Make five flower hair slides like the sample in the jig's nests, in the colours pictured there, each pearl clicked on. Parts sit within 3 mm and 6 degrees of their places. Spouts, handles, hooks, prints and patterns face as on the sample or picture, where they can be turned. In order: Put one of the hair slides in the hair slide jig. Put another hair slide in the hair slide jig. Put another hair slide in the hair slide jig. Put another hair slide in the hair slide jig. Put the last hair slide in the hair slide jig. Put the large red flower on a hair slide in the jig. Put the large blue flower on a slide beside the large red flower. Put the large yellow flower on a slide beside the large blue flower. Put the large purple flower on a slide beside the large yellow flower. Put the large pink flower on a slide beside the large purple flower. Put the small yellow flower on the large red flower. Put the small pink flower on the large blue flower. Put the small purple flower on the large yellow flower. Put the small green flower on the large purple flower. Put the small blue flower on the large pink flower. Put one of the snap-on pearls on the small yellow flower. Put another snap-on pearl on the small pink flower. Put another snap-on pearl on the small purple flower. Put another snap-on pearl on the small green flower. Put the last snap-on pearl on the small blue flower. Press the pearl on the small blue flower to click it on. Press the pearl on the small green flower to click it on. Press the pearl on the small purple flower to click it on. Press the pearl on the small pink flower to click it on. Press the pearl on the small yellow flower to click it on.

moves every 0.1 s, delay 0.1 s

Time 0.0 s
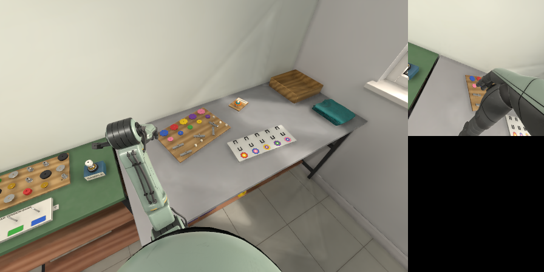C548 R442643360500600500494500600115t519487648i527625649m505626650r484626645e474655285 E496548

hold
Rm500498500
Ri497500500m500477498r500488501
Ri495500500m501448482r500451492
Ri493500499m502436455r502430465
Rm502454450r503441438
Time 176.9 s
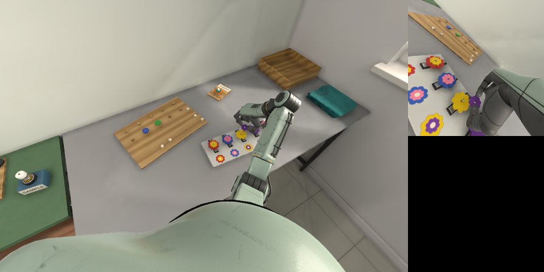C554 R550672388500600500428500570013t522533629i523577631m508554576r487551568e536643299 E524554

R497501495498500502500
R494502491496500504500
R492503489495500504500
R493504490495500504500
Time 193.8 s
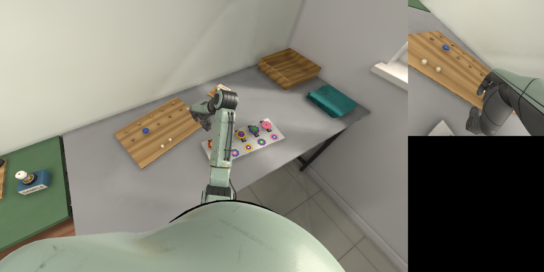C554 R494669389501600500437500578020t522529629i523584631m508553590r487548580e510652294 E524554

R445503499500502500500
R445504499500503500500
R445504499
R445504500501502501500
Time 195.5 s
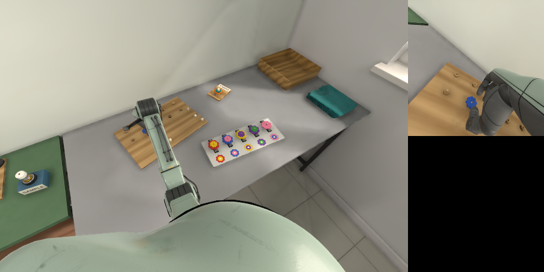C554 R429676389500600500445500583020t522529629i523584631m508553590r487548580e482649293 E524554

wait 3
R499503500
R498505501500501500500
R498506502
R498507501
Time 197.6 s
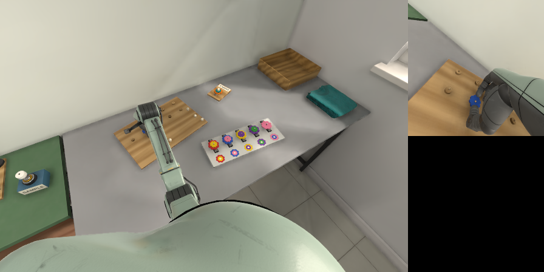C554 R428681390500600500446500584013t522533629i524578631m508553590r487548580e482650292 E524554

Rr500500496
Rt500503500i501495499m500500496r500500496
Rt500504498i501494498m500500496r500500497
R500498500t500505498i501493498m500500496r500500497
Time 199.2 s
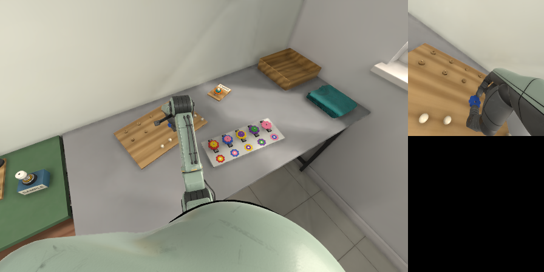C554 R465671391499600500456499590013t522533629i523577631m508554576r486552567e496653291 E524554

R555498504499505500500
R555498504500506500500
R555498503500506499500
R555498503500506499500
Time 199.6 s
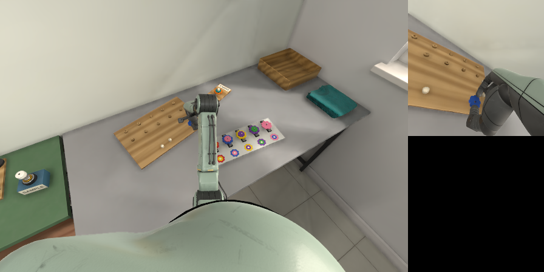C554 R489670393499600500464500593013t522533629i523577631m508554576r486552567e505654291 E524554

R555498503500506499500
R555499503500506499500
R555500503500505499500
R555500503500505500500
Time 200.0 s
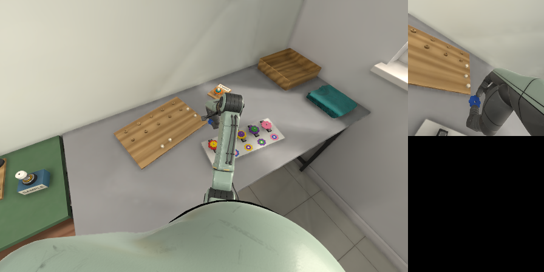C554 R513669394500600500472500596013t522533629i523577631m508554576r486552567e514653292 E524554

R555500503500506500500
R555501503500506499500
R554501503500506499500
R555500504500506499500
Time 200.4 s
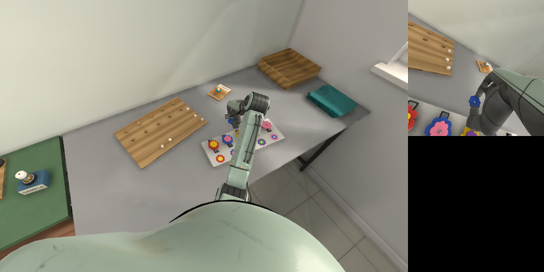C554 R538669395499600500480500598013t522533629i523577631m508554576r486552567e523650294 E524554

R555501503500506499500
R555501503500506500500
R555502503500505500500
R551502503500505499500
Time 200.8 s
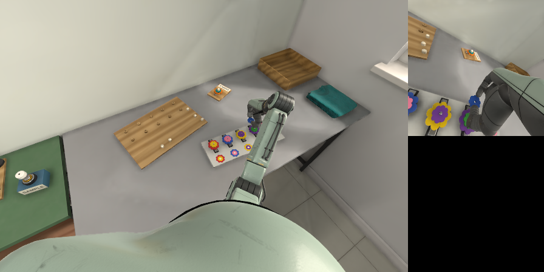C554 R562670396499600500489500599013t522533629i523577631m508554576r486552567e534645297 E524554

R543503502501505499500
R534503502501504499500
R526502501500503499500
R517502501500502499500
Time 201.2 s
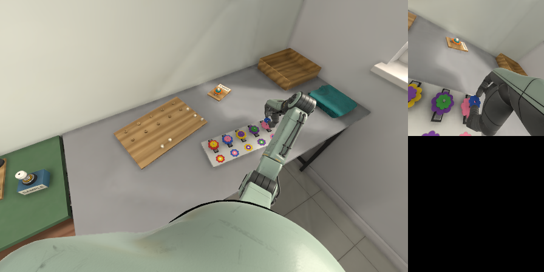C554 R582671397499600500496500600013t522533629i523577631m508554576r486552567e543640299 E524554

R511502501
R505502500
R502501500
hold
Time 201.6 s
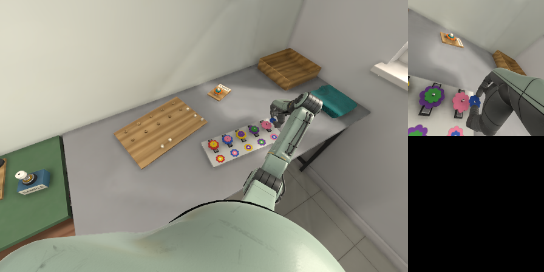C554 R587672398500600500498500600013t522533629i523577631m508554576r486552567e545638300 E524554

R500500500
hold
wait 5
R494501499
R489502498
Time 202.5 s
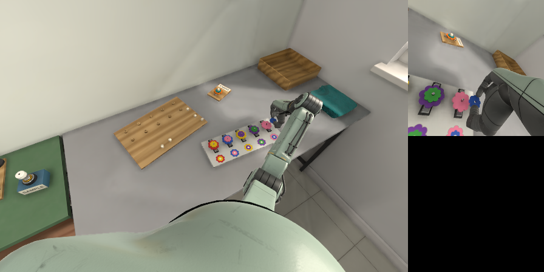C554 R588672398500600500497500600013t522533629i523577631m508554576r486552567e545638300 E524554

R486504498
R487504499
R491505499
R496504499
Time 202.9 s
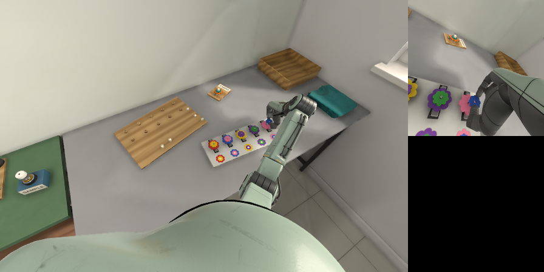C554 R582674397500600500498500600013t522533629i523577631m508554576r486552567e542641298 E524554

R498503500
R499503500
R500504500
R500505500
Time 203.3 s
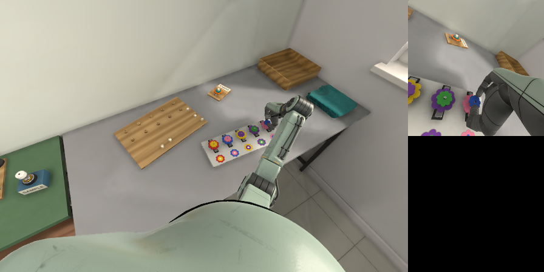C554 R581675397500600500498500600013t522533629i523577631m508554576r486552567e541642298 E524554

R500504500
R500503500
R500502500
hold
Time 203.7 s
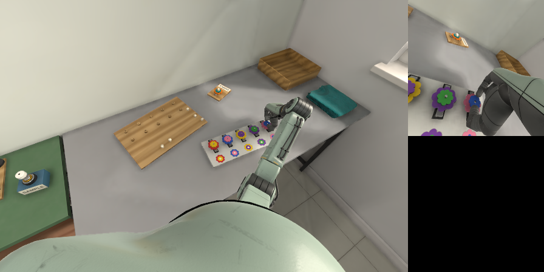C554 R581677397500600500497500600013t522533629i523577631m508554576r486552567e541642298 E524554

Rt500506497i501493498
hold
hold
R500502500
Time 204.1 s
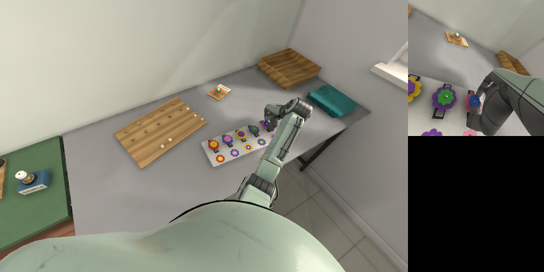C554 R581677397500600500497500600013t522533629i523577632m508554576r486552567e541642297 E524554

R500503500t500504498i501494498
R500503500t500501499i500498499
Rt500499500i500501500
hold
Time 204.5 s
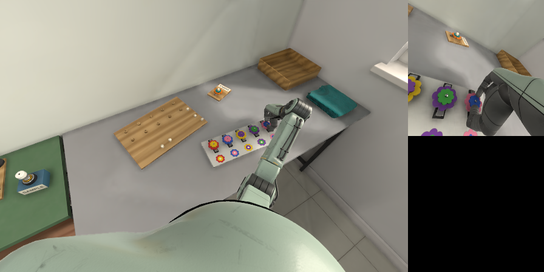C554 R581678397500600500497500600013t522533629i523578632m508554576r486552567e541642297 E524554

Rt500498500i500501500
Ri500502500
Rt500497500i499503500
Rt500499500m500500501r500500501
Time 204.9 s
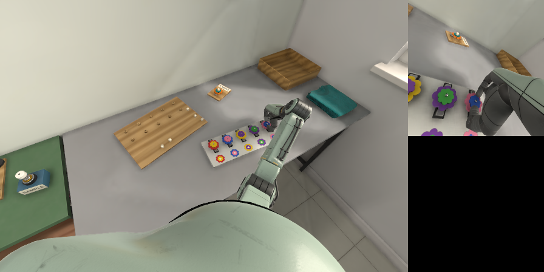C554 R581678397500600500497500600015t522532629i523579632m508554576r486552567e541642297 E524554

Ri500502500
hold
R500499500
R500497500
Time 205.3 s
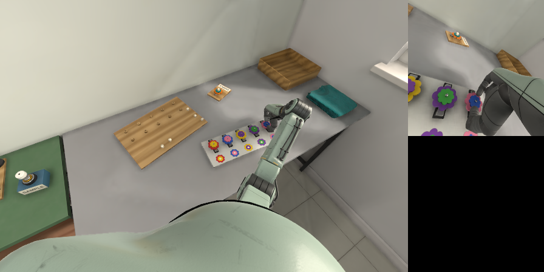C554 R581678397500600500497500600018t522531629i523582632m508554577r486552568e541642297 E524554

R500494500i500501500m500499504r500498503
R500491500i500500499m500499507r501497507
R499488499t500502500i500497499m500499512r501497511
R495487499t500505500i501495499
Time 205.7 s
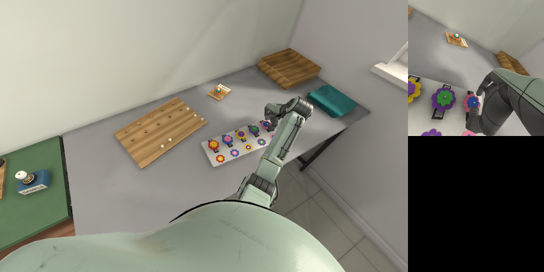C554 R581675397500600500498500600017t522531629i523582631m508553582r486549573e541642298 E524554

R489487497t500502499i500497499m500500504r500500504
R478488494t500499500i500499500m500500501r500500501
R467490492500499500500t500502500i500499500
R458493490500497500500t500500499i500498500
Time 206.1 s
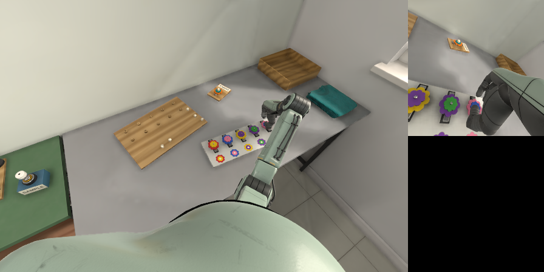C554 R574670395500600500497500600013t522533628i523578630m508552589r487549580e539643297 E524554

R451496487499497500500t500501500i500499500
R448498487499497501500t500499500
R447498487500496501500t500502500i500498499m500500499r500500499
R448500487500496501500t500501500i500500501m499500500r499500500
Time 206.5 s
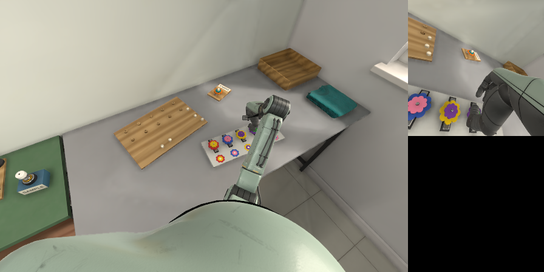C554 R552668390500600500493500600011t522534628i523577630m508552589r487548580e529650292 E524554

R447501486499497501500i500499500r499500500
R447501487499497500500t500501500i500501500m500500501r500500501
R448502487499497500500
R448503487499496501500
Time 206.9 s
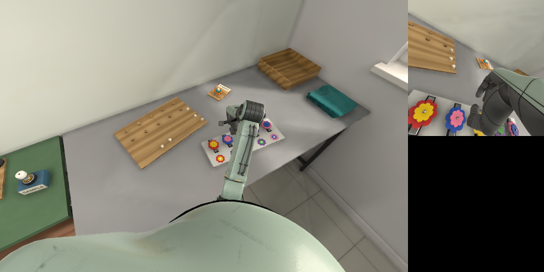C554 R529668384501600500488500599010t522535628i524577630m508552589r486548580e518656285 E524554

R448503487500496501500
R448503487500497501500
R448503487500497501500
R448504487500497500500
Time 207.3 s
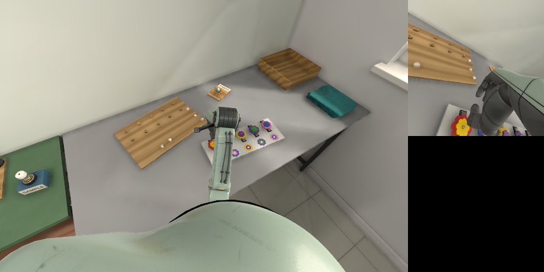C554 R506669378500600500483500599010t522536628i524577630m508552590r487548580e509659278 E524554

R448504487499497500500
R448504487499496501500
R449505486500496501500
R449506486500497501500
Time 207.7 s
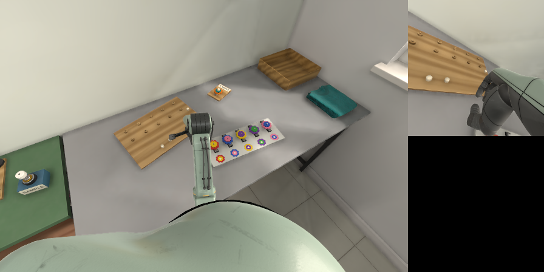C554 R483671372501600500478500598010t522536628i524577630m508552590r487548580e502661273 E524554

R450506487500497501500
R455506489500497501500
R463505491500497501500
R472505493
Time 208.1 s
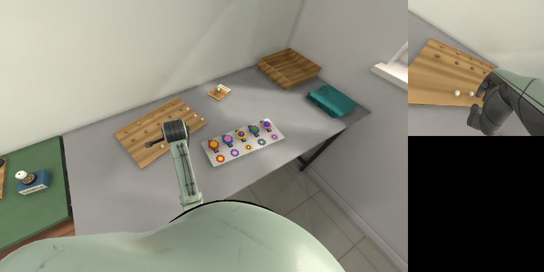C554 R462674367500600500474500597010t522536628i524577630m508552590r487548580e497662270 E524554

R480504494
R487503496500499500500
R492502498
R496502500
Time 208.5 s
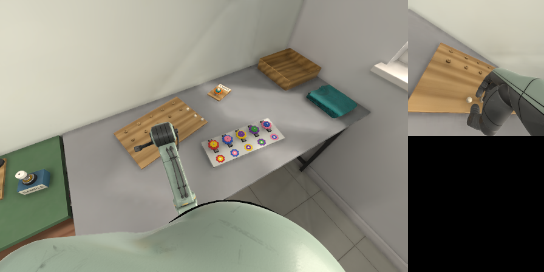C554 R454676365501600500472500596010t522536628i524577630m508552590r487548580e495662269 E524554

hold
hold
hold
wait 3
R498503502
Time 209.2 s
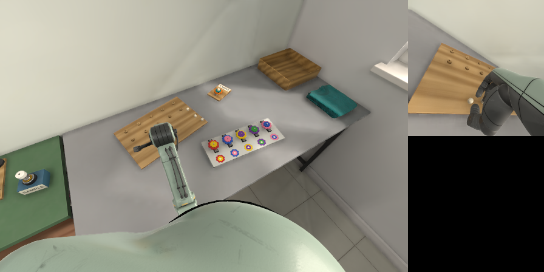C554 R454676365500600500472500596010t522536628i524577630m508552590r487548580e495662268 E524554

R496506505
R496507505
R497508503500500501500
R499508501
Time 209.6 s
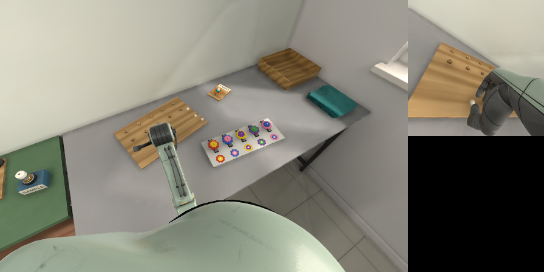C554 R452678367500600500472500596010t522536628i524577630m508552590r487548580e494662269 E524554

R500507500
R500505500
R500504500
hold
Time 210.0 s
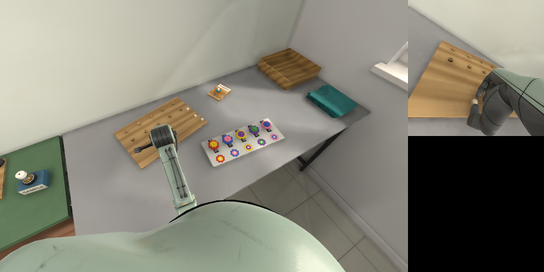C554 R452681367499600500472500596010t522536628i524577630m508552590r487548580e495662268 E524554

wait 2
Rt500503500i500497500
Rt500504500i500495500
hold
Rt500502500i501495500
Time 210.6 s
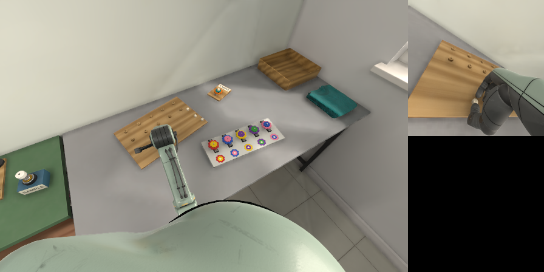C554 R452682367499600500472500596007t522537628i524576630m508552590r487548580e495662268 E524554

Ri501495500
Rt500501500i501495500
Rt500503500i500495500
Rt500499500i499500500
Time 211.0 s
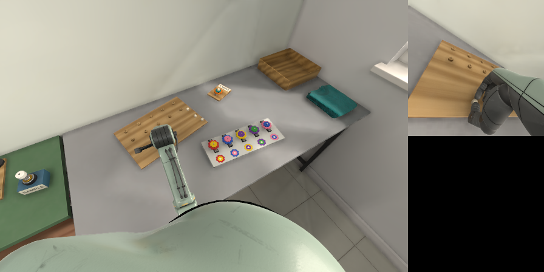C554 R452682367499600500472500596001t522540628i525569631m508552590r487548580e495662268 E524554

Rt500502499i500498499m500500499r500500499
Rt500505497i501495497m500500496r500500496
Rt500507497i501494496
Rt501507497m500500496r500500496
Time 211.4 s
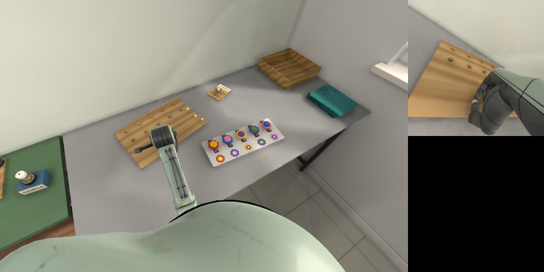C554 R452682367499600500472500596001t522540628i524568631m508552588r487549579e495662268 E524554

R500498500t501508497i502492496m500500496r500500497
R500493500m500500496r500500497
R501489500t500507497i501494497m500500496r500500497
R503486500m500500496r500501497
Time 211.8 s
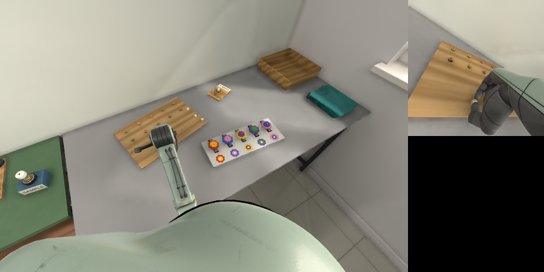C554 R452680367499600500472500596001t522540629i525568631m508552583r487549574e495662268 E524554

R510484500500498500500t501507497m500500496r500501497
R520483501500495500500m500500497r500501497
R532483501500492500500m500501497r500501497
R541486501499490500500t500506497i501494497
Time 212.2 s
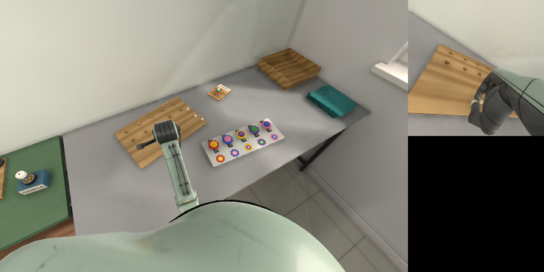C554 R457674367499600500469500595001t522540629i524568631m508552578r487550570e495661270 E524554

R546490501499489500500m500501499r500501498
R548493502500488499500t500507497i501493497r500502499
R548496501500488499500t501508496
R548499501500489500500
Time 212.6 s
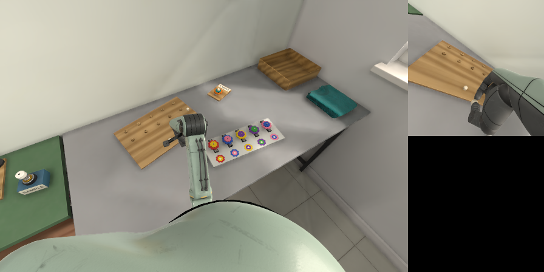C554 R476669367500600500453500588001t522540629i524568631m508554576r486551567e502661273 E524554

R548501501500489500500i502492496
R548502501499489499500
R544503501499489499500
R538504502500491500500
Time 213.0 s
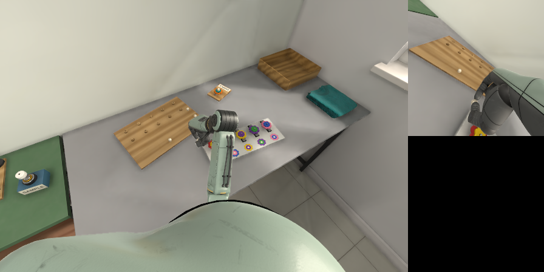C554 R497669367500600500439500579001t523540629i525568631m508554576r486552567e510660276 E524554

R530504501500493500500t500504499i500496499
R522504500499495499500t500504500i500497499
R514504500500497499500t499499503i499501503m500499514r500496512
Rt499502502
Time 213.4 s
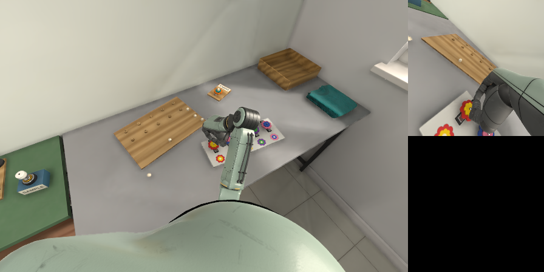C554 R511671368500600500430500571000t523546627i526562629m508554576r486552567e516658280 E524554

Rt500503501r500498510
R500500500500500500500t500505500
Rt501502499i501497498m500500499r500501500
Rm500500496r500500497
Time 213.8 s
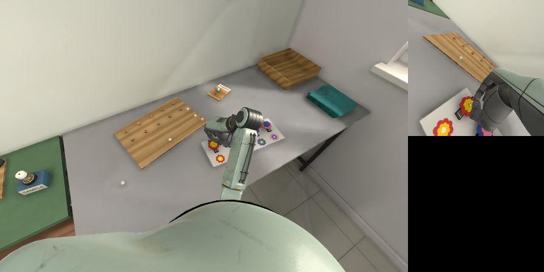C554 R512671368500600500429500570000t522548629i525564632m508552590r487549580e516658279 E524554

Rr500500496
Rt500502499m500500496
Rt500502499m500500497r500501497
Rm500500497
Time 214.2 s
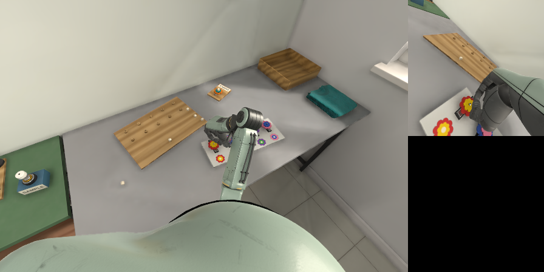C554 R513671368500600500429500570000t523547629i526563631m508553585r487549576e516658279 E524554

Rr500501498
Rr500500499
Rt500501499i500498499
R497498498t500500499i500500499
R490496495t500495500i499506500m500500503r500499503
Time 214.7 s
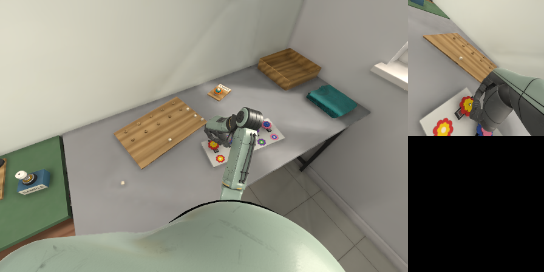C554 R513671368500600500429500570000t522547628i525563631m508553583r487550573e516658279 E524554

R482496491500499500500t500490502i498513500r500499505
R474497487500497500500t500489501i498513500r500499506
R465499484500494500500i499509500m500500503
R458500481500493500500t500497499
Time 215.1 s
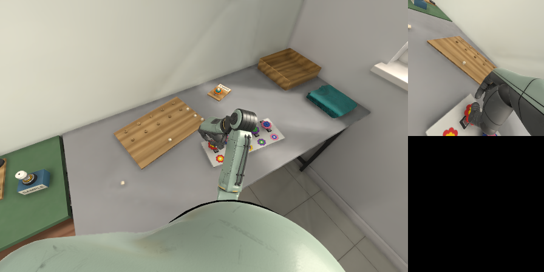C554 R505670364500600501428500569005t522539629i524574631m508552585r487548578e513659277 E524554

R454501478500492500500i500501500m499500504
R453502477500492501500
R453502478499492501500
R453503478499492501500
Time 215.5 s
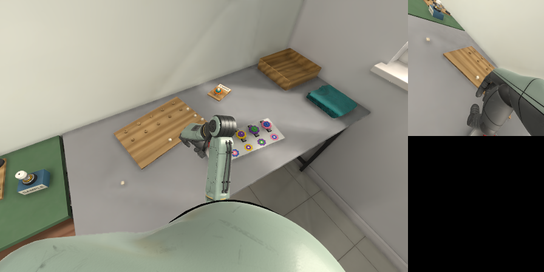C554 R486670355500600501420500560010t522536629i523578631m508552589r487548580e507662270 E524554

R453504478500492501500
R453504478500492501500
R453504478500492501500
R454504478500492501500
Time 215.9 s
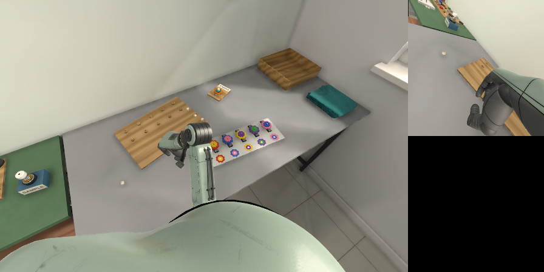C554 R465672345500600501413500550010t522536629i523578631m507552590r487548580e502663264 E524554

R454504478499492501500
R453505478499492501500
R453506478500492501500
R453506478500492501500
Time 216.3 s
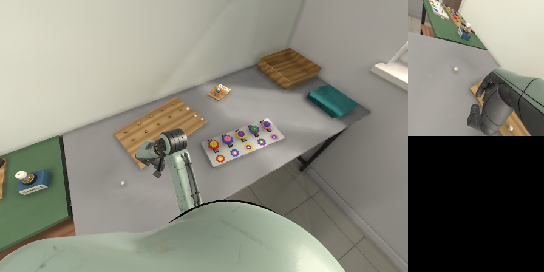C554 R444674336501600500408501539010t522536629i523578631m507552590r487548580e498664261 E524554

R457506480500492501500
R463506483500493501500
R470505487500495501500
R478504490500496501500
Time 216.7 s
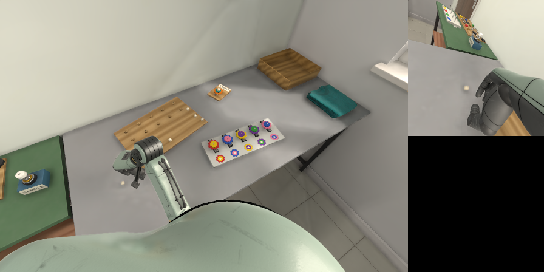C554 R426676327501600500404501528010t522536629i523578631m507552590r487548580e494664261 E524554

R485503493
R491503496500499501500
R495503498
R498502499499499500500
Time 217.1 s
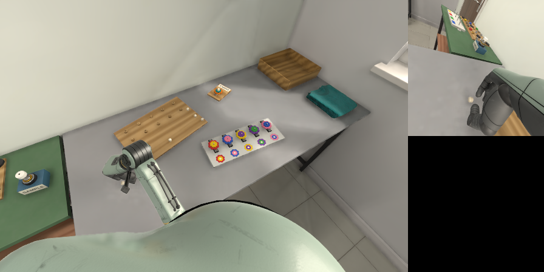C554 R418678323500600501403500524010t522536629i523578631m507552590r487548580e492663260 E524554

hold
hold
hold
hold
hold
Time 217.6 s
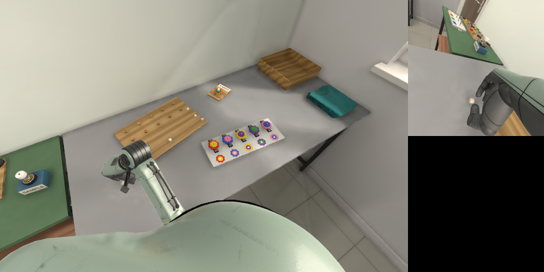C554 R417678323500600500403500523010t522536629i523578631m507552590r487548580e492663261 E524554

hold
R499498500503498500500
R499497499506496499500
R498497499509494498500
R498497499513492498500
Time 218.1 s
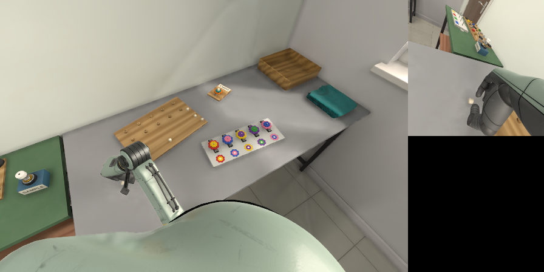C554 R417678323501600506402500520010t522536629i523578631m507552590r487548580e492663260 E524554

R497498498516489498500
R496500498519487499500
R497502498520486500500
R497502498520486500500
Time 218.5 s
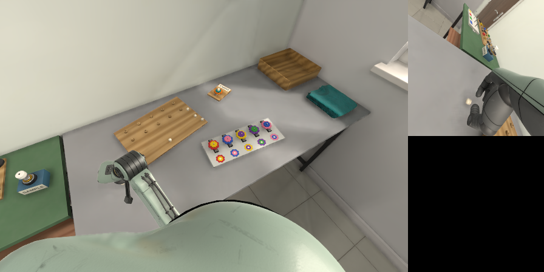C554 R416677324500595531400500502010t522536629i523578631m507552590r487548580e494664255 E524554

R498503499520487501500
R499505499519487503500
R500505498517488503500
R500505499514490503500
